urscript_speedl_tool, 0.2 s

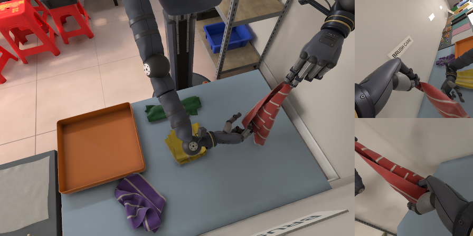R 227 698 347, 58 0 82, 82 -1 -58, 24, tips 14 27 125, 24 67 126, 6 67 126, -10 40 66, -21 39 60. L 285 448 331, -27 90 -33, 56 43 71, 0, tips 14 -39 125, 23 -46 124, 5 -47 126, -10 -43 56, -22 -42 50. Base. Camera 847, -3 89 45, 100 3 0

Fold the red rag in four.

speedl(in_tool([0.000, 0.006, -0.012, -0.11, -0.03, 0.03]), a=5) # right
rq_move(190) # right
set_thumb([0.000, 0.000, 0.000]) # right
set_index([0.000, 0.000, 0.000]) # right
set_middle([0.000, 0.000, 0.000]) # right
set_ring([0.000, 0.000, 0.000]) # right
set_little([0.000, 0.000, 0.000]) # right
speedl(in_tool([0.009, 0.009, -0.003, 0.00, 0.00, 0.00]), a=5) # left
rq_move(255) # left
set_thumb([0.000, 0.000, 0.000]) # left
set_index([0.000, 0.000, 0.000]) # left
set_middle([0.000, 0.000, 0.000]) # left
set_ring([0.000, 0.000, 0.000]) # left
set_little([0.000, 0.000, 0.000]) # left
set_base([0.000, 0.000, 0.00])
